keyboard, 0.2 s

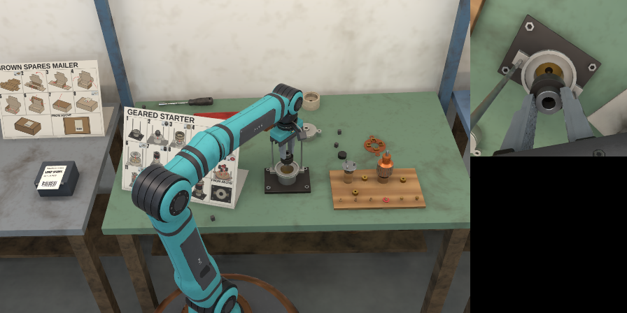R 88 1250 1347, 0 100 0, -73 0 -69, 27. Base. Camera 1391, -5 68 73, 100 7 0

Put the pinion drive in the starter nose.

> f8 x27
